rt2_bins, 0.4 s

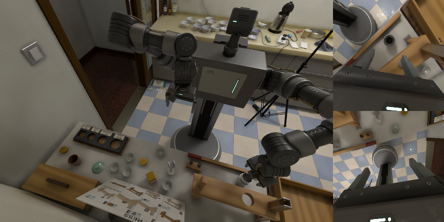R 353 -158 385, 0 0 -100, 0 -100 0, 110. L 485 241 209, -19 12 -97, 79 61 -8, 74. Base. Camera 812 -74 924, -60 -20 -78, -32 95 1

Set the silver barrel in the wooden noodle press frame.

0 128 128 128 128 128 128 0 125 139 100 139 126 216 83 128 128 128
